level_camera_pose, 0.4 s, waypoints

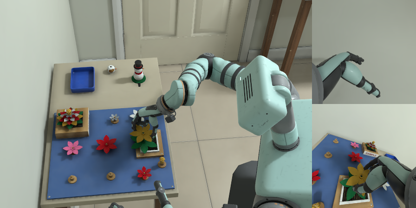R -33 1045 843, -15 95 -29, -91 -1 41, 32, tips 13 8 104, 13 69 105, 5 37 59. L -29 669 389, -58 -14 80, 78 18 60, 81, tips 13 10 103, 18 -89 104, 3 -90 105. Camera 1917, 1 73 68, 100 -1 0
R492761461485595471409499541032t500500500i500500500m500500500 L493667347442486580578518560081t500500500i500500500m500500500

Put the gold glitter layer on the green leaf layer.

R492762461487595472409500541018t500503500i500497500
